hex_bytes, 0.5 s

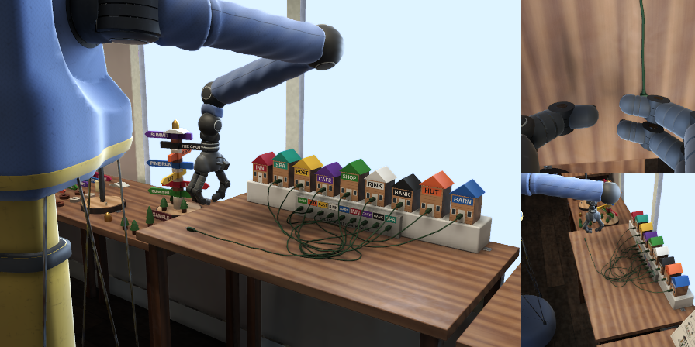R -171 557 1812, -3 100 2, -72 -1 -70, 20, tips 0 -22 159, 15 21 160, -15 21 160. Base. Camera 649, 0 25 97, 100 0 0

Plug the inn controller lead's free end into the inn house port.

793AD8AE17FB7F758EDDC800800800800800800800800800800800800
